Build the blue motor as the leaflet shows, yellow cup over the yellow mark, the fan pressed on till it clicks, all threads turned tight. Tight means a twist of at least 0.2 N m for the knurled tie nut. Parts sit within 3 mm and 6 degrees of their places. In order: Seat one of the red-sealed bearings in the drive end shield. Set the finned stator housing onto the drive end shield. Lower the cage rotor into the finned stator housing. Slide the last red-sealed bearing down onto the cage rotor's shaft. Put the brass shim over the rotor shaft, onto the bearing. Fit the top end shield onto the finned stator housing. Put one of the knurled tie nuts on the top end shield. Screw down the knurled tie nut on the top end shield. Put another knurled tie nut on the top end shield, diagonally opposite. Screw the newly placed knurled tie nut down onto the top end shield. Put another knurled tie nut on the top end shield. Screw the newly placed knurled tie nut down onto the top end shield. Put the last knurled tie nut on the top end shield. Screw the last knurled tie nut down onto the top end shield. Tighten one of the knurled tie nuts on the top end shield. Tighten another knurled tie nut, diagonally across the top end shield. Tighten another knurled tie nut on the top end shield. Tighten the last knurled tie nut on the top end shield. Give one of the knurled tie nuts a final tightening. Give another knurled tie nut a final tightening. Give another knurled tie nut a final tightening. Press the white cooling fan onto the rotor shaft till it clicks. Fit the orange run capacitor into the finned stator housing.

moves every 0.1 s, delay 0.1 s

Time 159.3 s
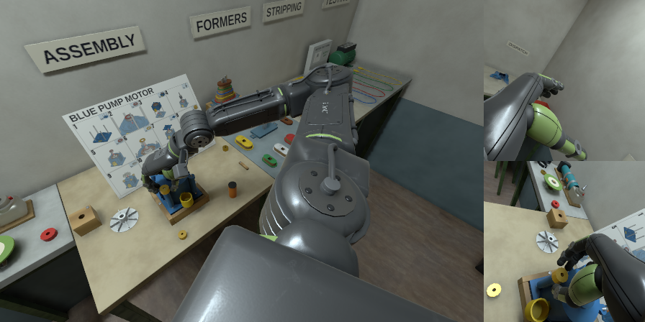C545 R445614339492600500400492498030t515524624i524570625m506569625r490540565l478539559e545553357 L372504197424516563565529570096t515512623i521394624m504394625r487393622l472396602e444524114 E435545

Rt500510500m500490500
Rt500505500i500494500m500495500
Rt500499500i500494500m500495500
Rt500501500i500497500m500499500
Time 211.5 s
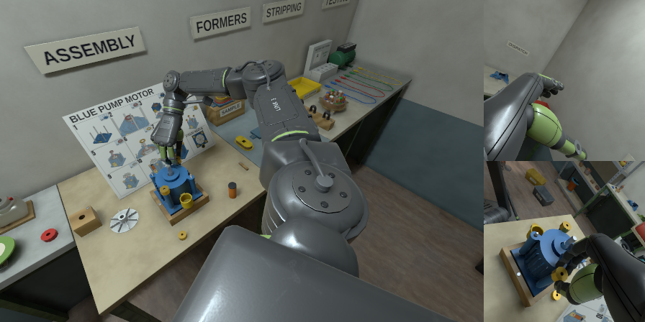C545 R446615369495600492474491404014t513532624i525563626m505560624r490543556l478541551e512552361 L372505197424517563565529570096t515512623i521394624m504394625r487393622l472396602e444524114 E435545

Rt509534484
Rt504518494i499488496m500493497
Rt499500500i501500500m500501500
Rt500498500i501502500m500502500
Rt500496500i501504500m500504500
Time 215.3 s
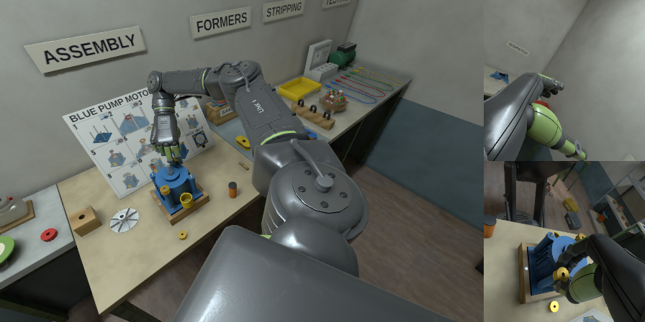C545 R447615369498600492512492401015t514532624i526561626m506563625r490540557l479540552e501552359 L372504197424517563565529570096t515512623i521394624m504394625r487393622l472396602e445524114 E435545

R500499499500523500500r500502499l500501499
R499499499500525500500t506527490
R498498499500520501500m499486494l500501500
R498498499500510501500t510527490e510496501 Le500500501
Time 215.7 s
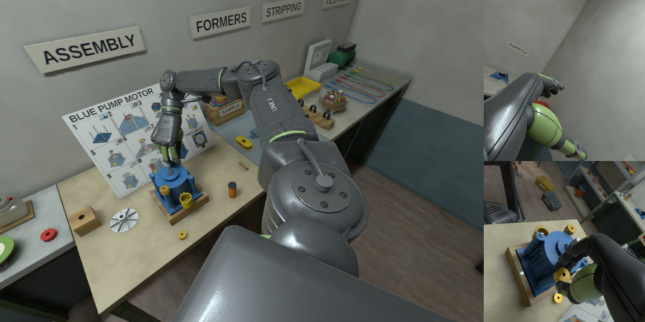C545 R447615369496600492479492403014t510532624i525560625m506564625r490542556l478541551e510552361 L372504197424516563565529570096t515512623i521394624m504394625r487393622l472396602e444524114 E435545

hold
Rt512527489i496487495
hold
Rt506514496i498493498m500493497
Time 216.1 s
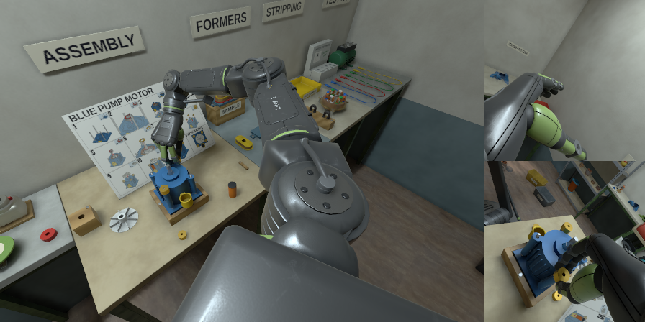C545 R447614369496600492475491404015t511532624i525560625m506564625r490542556l478542551e512551361 L372504197424517563565529570096t515512623i521394624m504394625r487393622l472396602e445523114 E435545

Rt499500500i501500500m500501500
Rt499498500i501502500m500502500
Rt499496500i500504500m500504500
Rt501492499i500509499m500509500r500499502l500499501
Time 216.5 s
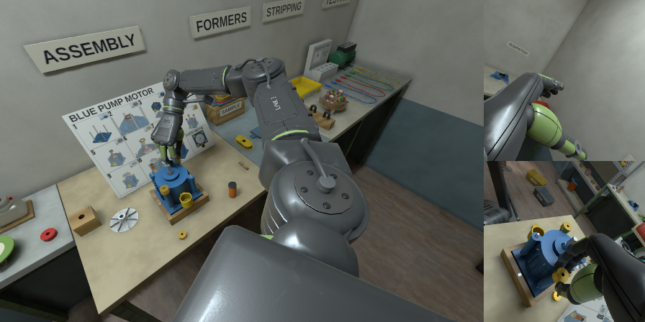C545 R446614369495600492474491404019t510530624i526562626m506565625r490542556l478542551e513551361 L372504197424517563565529570096t515512623i521394624m504394625r487393622l472396602e445523114 E435545

Rt503492500i499510499m500505500r500499504l500499503
Rt504495500i498507500l500499503
Rt503499500i498502500r500499506l501498506
R502497499t502501500i499499500m501499500l500499503
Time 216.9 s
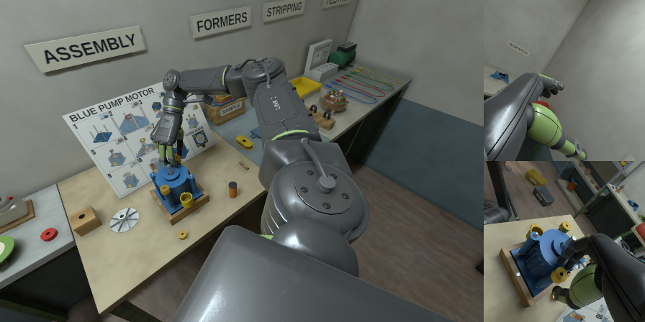C545 R446614369495600492474491404034t513522624i524572625m506571625r490541560l478541554e513551361 L372504197424517563565529570096t515512623i521394624m504394625r487393622l472396602e445523114 E435545

R502493500i500498500r500499505l500500503
R501489500r500500502l500500502
R501487499r500500502
R501489499
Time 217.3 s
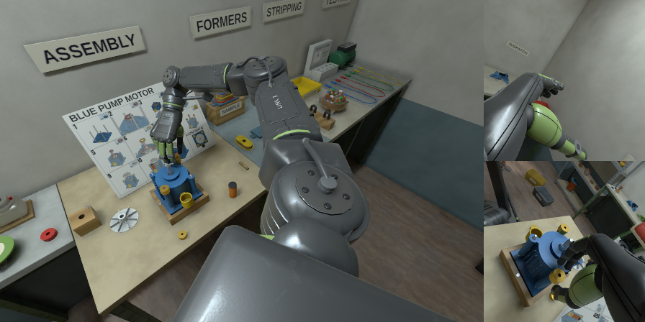C545 R446611369495600492474491404032t514523624i524570625m507571625r490540565l478540558e513550361 L372504197424517563565529570096t515512623i521394624m504394625r487393622l472396602e445524114 E435545

Rl501500501
hold
hold
R494499499500502500500t501499500i500502500m500501500
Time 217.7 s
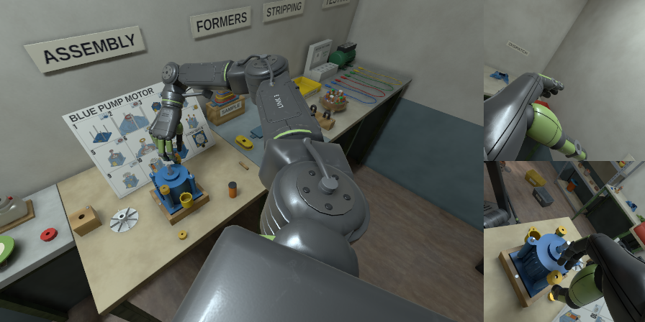C545 R447609369495600492474491404032t514523624i524570625m507571625r490540566l479539559e514549361 L372504197424517563565529570096t515512623i521394624m504394625r487393622l472396602e445524114 E435545

R486499500500506500500
R475500501500511500500
R468503502500515500500t500499500
R469511501500516500500
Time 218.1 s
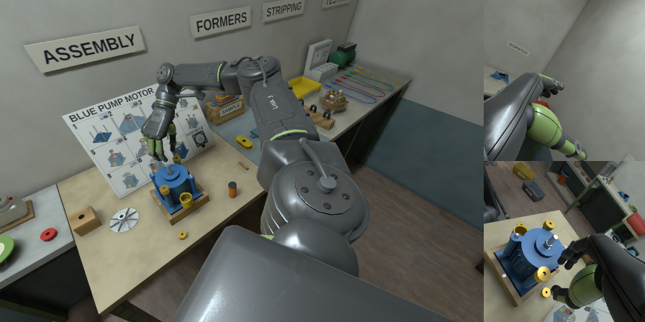C545 R438610369495600492463491408034t515522624i524572625m507571625r490540566l479539559e510550361 L372504197424517563565529570096t515512623i521394624m504394625r487393622l472396602e445524114 E435545

R476519501501515500500
R486530500501512501500
R495536500500508501500
R500536500500505501500
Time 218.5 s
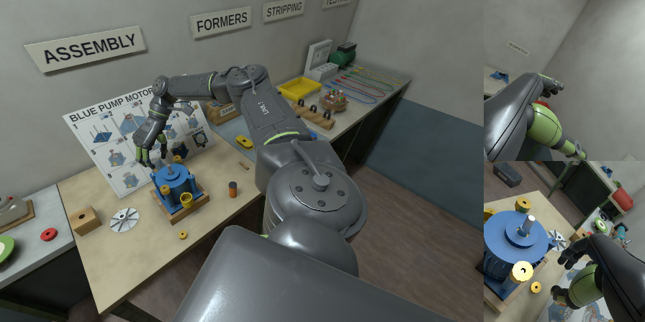C545 R429622370494600493444491418035t515522624i524572625m507571625r490540566l479539559e504556360 L373504197424517563565529570096t515512623i521394624m504394625r487393622l472396602e445524114 E435545

R501532500
R501524499e495516498
R501514499e498512498
R501505499
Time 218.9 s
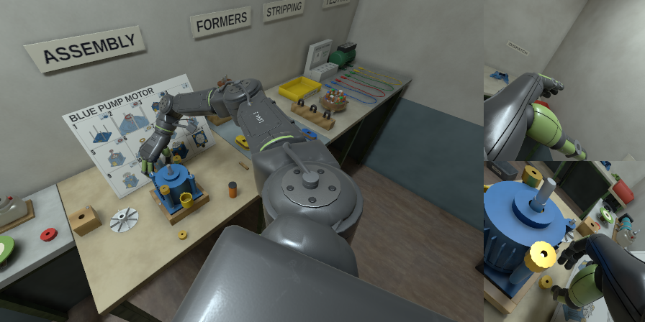C545 R429633370493600493443491419035t515522624i524572625m507571625r490540566l479539559e503562359 L373504197424517563565529570096t515512623i521394624m504394625r487393622l472396602e445524114 E435545

R501500499
R501499499
hold
R501499499500501500500
R501502499500506500500
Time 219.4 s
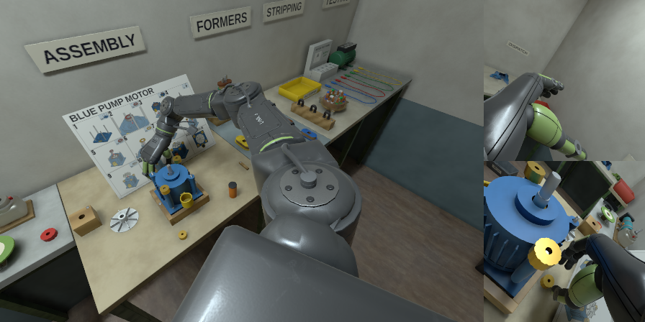C545 R429634370493600494443491419035t515522624i524572625m507571625r490540566l479539559e503563359 L373504197424517563565529570096t515512623i521394624m504394625r487393622l472396602e445524114 E435545

R501506499500511500500
R502511500500516500500
R501514499500517500500
R501516499500512500500
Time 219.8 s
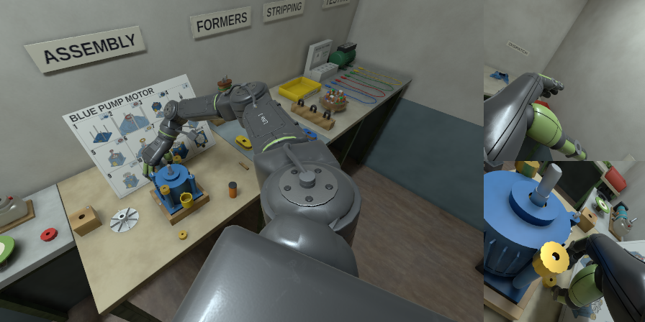C545 R429637370492600495431491428035t515522624i524572625m507571625r490540566l479539559e507564359 L373504197424517563565529570096t515512623i521394624m504394625r487393622l472396602e445524114 E435545

R501516499500505500500
R500512500
R500508500
R501503499
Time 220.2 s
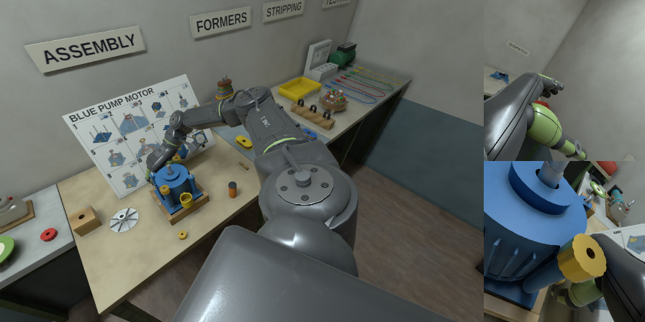C545 R429644370492600495423491437035t515522624i524572625m507571625r490540566l479539559e508566359 L372504197424517563565529570096t515512623i521394624m504394625r487393622l472396602e445524114 E435545

R501500499
hold
hold
Rt500504500i500495500m500495500
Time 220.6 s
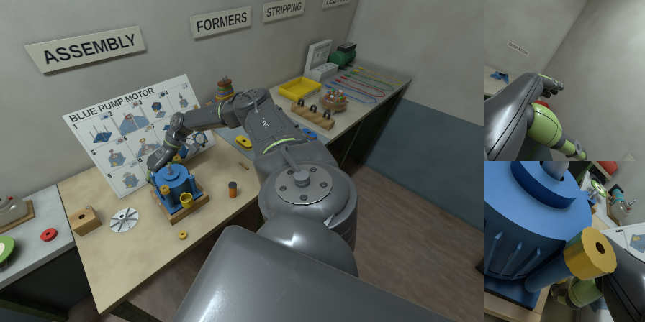C545 R429645370492600495423491436035t515522624i524572625m507571625r490540566l479539559e508567359 L373504197424517563565529570096t515512623i521394624m504394625r487393622l472396602e445524114 E435545

hold
Rt500504500i500495500m500495500
Rt500504500i500495500m500494500
Ri500495500m500495500
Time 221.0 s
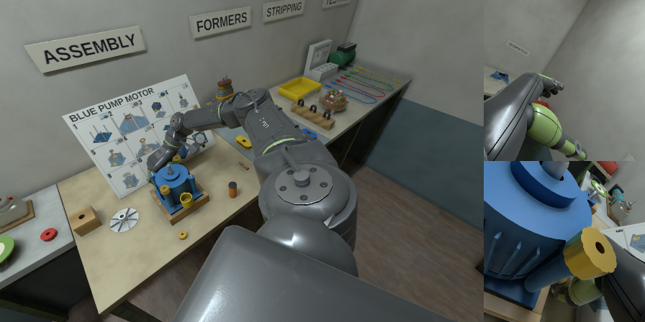C545 R429645370492600495423491436024t515526624i524566625m507565626r490540566l479539559e508567359 L372504197424517563565529570096t515512623i521394624m504394625r487393622l472396602e445524114 E435545

R501499499t500503500i500495500m500494500
Rt500504500i500495500m500494500
Rt500499500i500494500m500499500
Rt500505499i499498499m499497498
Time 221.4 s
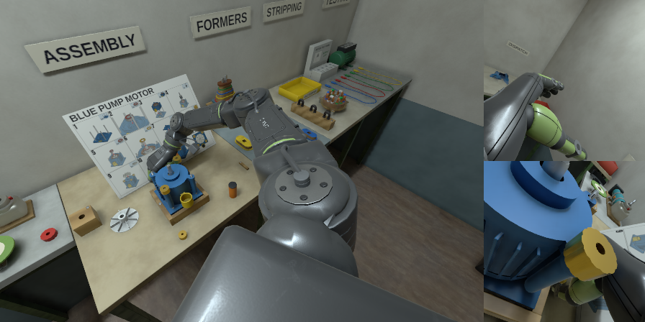C545 R429645370492600495423491436019t515527625i524562626m507561626r490540566l479539559e508567359 L372504197424517563565529570096t515512623i521394624m504394625r487393622l472396602e445524114 E435545

Rt501513497i499495498m499494497r500500498l500500498
Rt502521494i498494497m499491496r500500497
Rt501516496i499494498m500494498l501500497
Ri499492498m500492497r500500497
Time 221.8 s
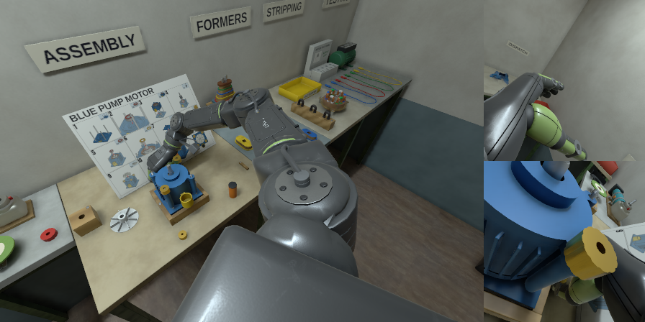C545 R429645370492600495423491436017t515529624i524561625m506560625r490540564l479539557e508567359 L372504197424517563565529570096t515512623i521394624m504394625r487393622l472396602e445524114 E435545

Rr500500497l501501498
Rl500500498
Rr500500497l500500498
hold
Rr500500497l500500498
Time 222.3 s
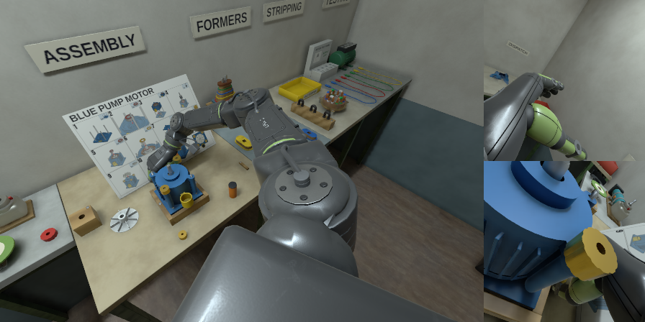C545 R429645370492600495423491436017t515529624i524561626m506560625r490540560l479540554e508567359 L372504197424517563565529570096t515512623i521394624m504394625r487393622l472396602e445524114 E435545

hold
hold
Rr499501498l500501499
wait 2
R501494500r500502499l500501499
R501487500
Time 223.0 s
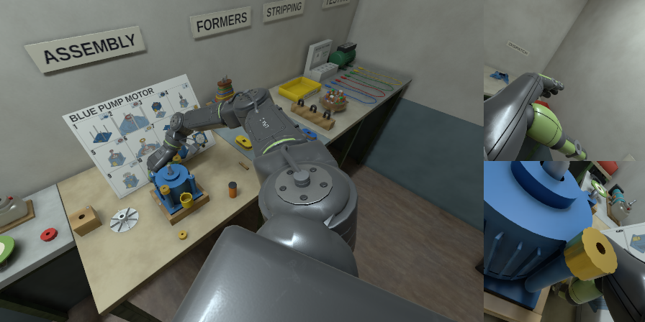C545 R429644370492600495423491436017t515529624i524561626m506560625r490541557l478541552e508567359 L372504197424517563565529570096t515512623i521394624m504394625r487393622l472396602e445524114 E435545

R500476499
R500467499
R501462499
R501460499
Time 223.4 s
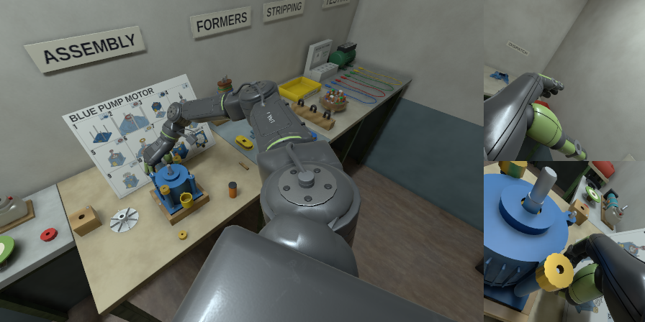C545 R429634370492600495424491436017t515529624i524561626m506560625r490542556l478542551e511563360 L373504197424517563565529570096t515512623i521394624m504394625r487393622l472396602e445524114 E435545

R501460499t501518495i498491497
R500460500500499500500t501520493i498490496m500491496
R500462498500495500500t501522493i497489496m499490496
R501467496500489500500
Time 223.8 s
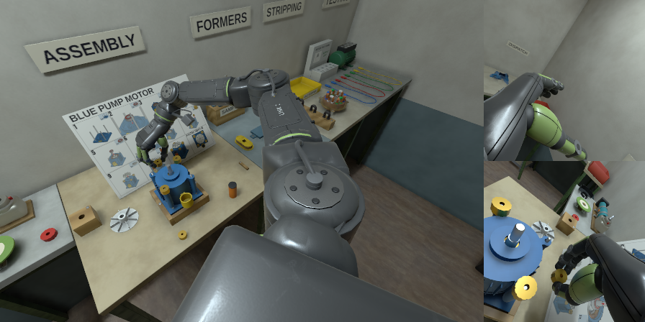C545 R429617370492600495425491435016t515529624i524560625m507560625r490542556l478542551e515557361 L372504197424517563565529570096t515512623i521394624m504394625r487393622l472396602e445524114 E435545

R501476493501477500500e481491499
R501485490502467500500
R500491488503460499500
R500494487503456499500
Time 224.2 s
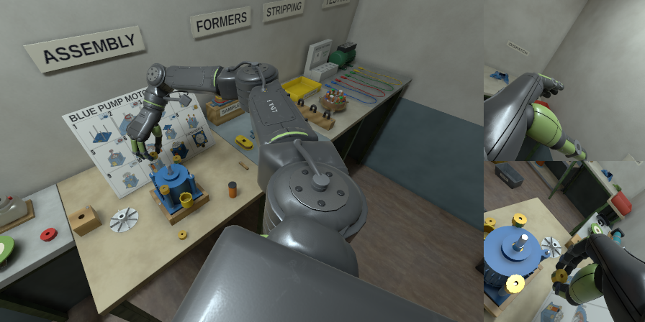C545 R430608366494600496462494408016t515529624i523561625m505560626r490542556l478542551e504553360 L372504197424517563565529570096t515512623i521394624m504394625r487393622l472396602e445523114 E435545

R501495487503454500500
R502496487502455500500e459494488
R502496487502455499500
R501495487501455498500
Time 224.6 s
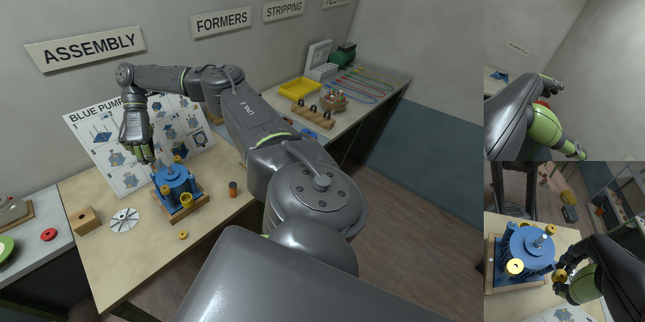C545 R430607361496600497528498404016t515529624i523561625m505560626r490542556l478542551e487552354 L373504197424517563565529570096t515512623i521394624m504394625r487393622l472396602e445524114 E435545

R501495487500454497500e468495483
R501496488499456497500e473484483
R501500490499461497500e477482485
R502505492498468497500e483488487
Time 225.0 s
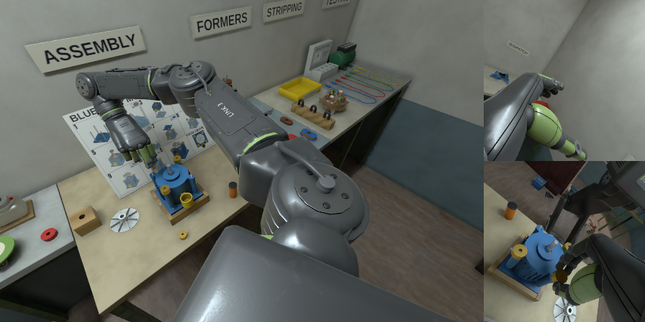C545 R431606356501600496576497436016t515529624i523561625m505560626r490543556l478542551e478549349 L373504197424517563565529570096t515512623i521394624m504394625r487393622l472396602e445524114 E435545

R502509494498479498500
R501510496499489499500t501515495i499492497m501493497
R501507498
hold
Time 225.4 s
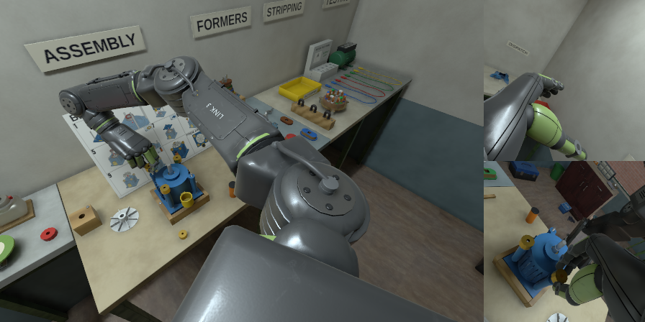C545 R431610354505600496591494459017t515529624i523561625m506560626r490543556l478542551e473546346 L373504197424517563565529570096t515512623i521394624m504394625r487393622l472396602e445524114 E435545

R501499500500500500500i499493498
hold
hold
R502500499
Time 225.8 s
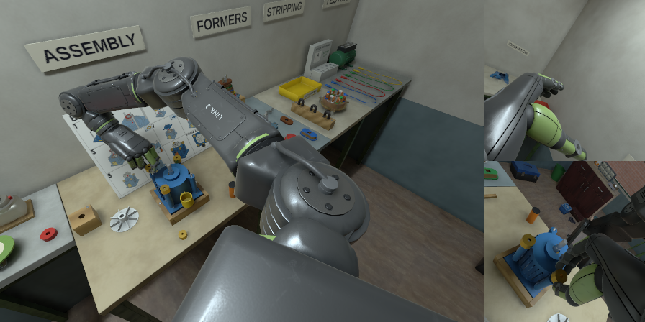C545 R431610354505600496591493459017t515529624i524561625m507560626r490543556l478542551e473546346 L373504197424517563565529570096t515512623i521394624m504394625r487393622l472396602e445524114 E435545

R503501499499500501500
R503502499
R503503499
R502504500t501517495i498492497m499492497
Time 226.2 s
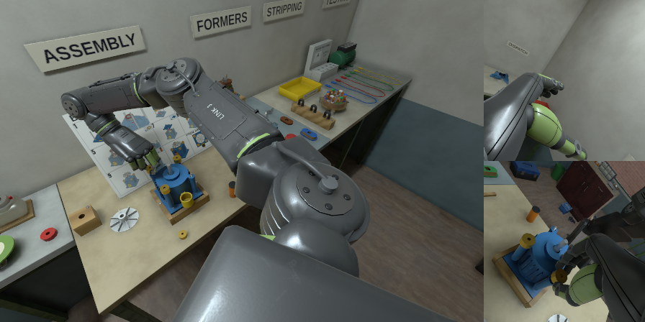C545 R431611354505600495591494459017t515529624i524561625m507560626r490543556l478542551e474547346 L373504197424517563565529570096t515512623i521394624m504394625r487393622l472396602e445524114 E435545

R502504500
R501504500i499491497
hold
Rt502518495
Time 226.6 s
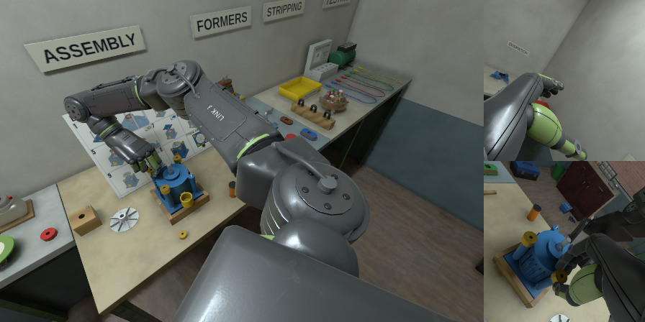C545 R432613354505600495591494459017t515529624i524561625m506560626r490543556l478542551e474548346 L373504197424517563565529570096t515512623i521394624m504394625r487393622l472396602e445524114 E435545

R502499499
hold
hold
R500500501500512500500t502521493i498491497m500491496
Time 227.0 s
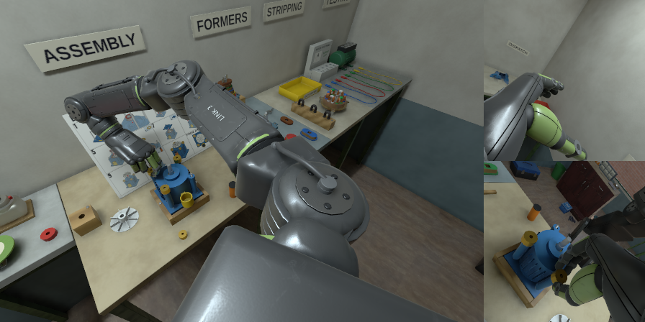C545 R432613354504600495591494459016t515529624i524560625m506560626r490543556l478542551e474548346 L373504197424517563565529570096t515512623i521394624m504394625r487393622l472396602e445524114 E435545

R499500501500525500500t502522493i497490497m500490496
R500500501501539500500e509505507
R501500502500549500500m499489495
R501500502500554500500
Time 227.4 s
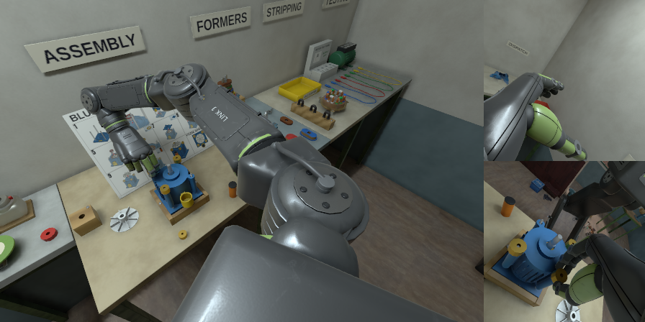C545 R431613354502600493557493418016t515530624i524562626m507561626r490543556l478542551e479551350 L373504197424516563565529570096t515512623i521394624m504394625r487393622l472396602e445524114 E435545

R502500501500555500500e548498522
R502500501500555501500
R502500501500556501500e563494518
R502500501500556501500
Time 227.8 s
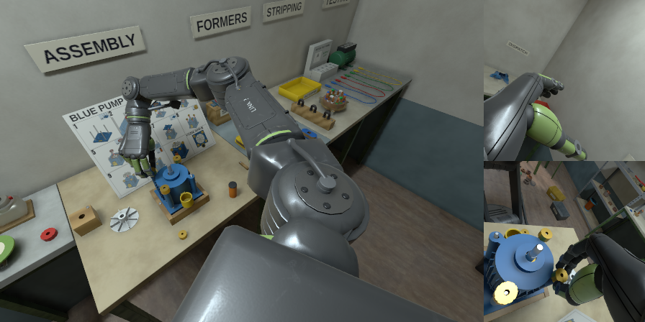C545 R431613355497600492489492401016t515530624i523562626m506561626r490543556l478542551e495550357 L372504197425516563565529570096t515512623i521394624m504394625r487393622l472396602e445524114 E435545

R502500500500555501500
R502500500501550500500e552496502
R503500500501545500500
R502500500501540501500i498488495
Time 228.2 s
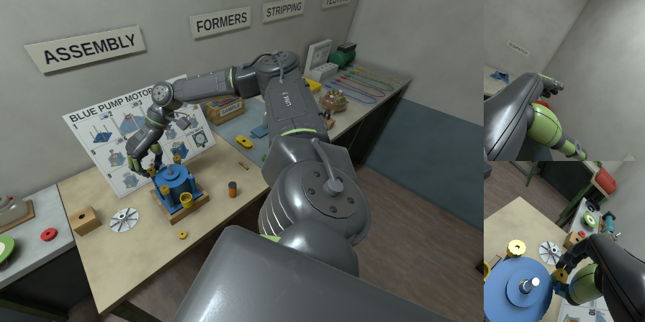C545 R431613355493600496422492438016t515530624i523562626m506561626r490543556l478542551e519548361 L372504197424517563565529570096t515512623i521394624m504394625r487393622l472396602e445524114 E435545

R502500500500533501500e523495497
R502500500500528501500
R502500499501526500500
R502500499501526500500e509504499
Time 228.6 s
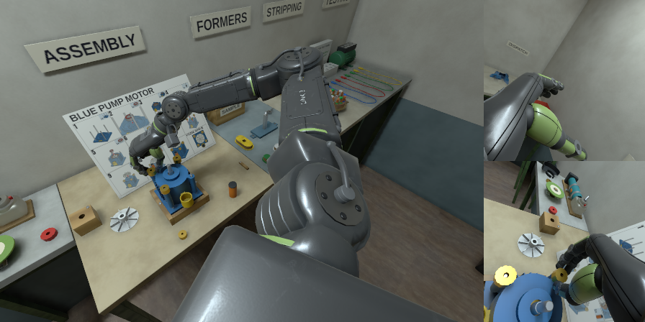C545 R431613355491600498402490482016t515530624i523562625m506561626r490543556l478542551e530546360 L372504197424517563565529570096t515512623i521394624m504394625r487393622l472396602e445523114 E435545

R502500499500526500500e507510500
R502500499500527500500
R501500499500528500500e497508501 Le500500500
R501500498501530499500
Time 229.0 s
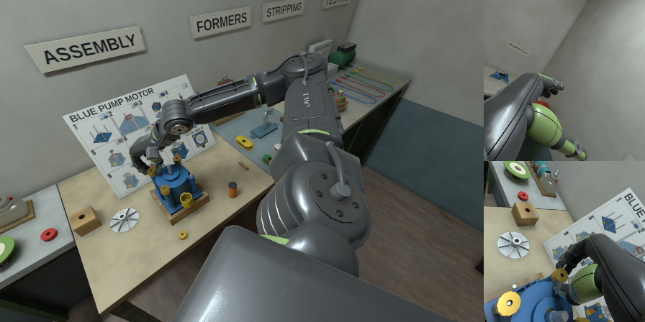C545 R431613354491600501403491520016t515530624i523562625m506561626r490543556l478542551e533548360 L372504197424517563565529570096t515512623i521394624m504394625r487393622l472396602e445524114 E435545

R501500498501536499500
R501500498500542500500
R501500498500548500500
R500500498500552500500
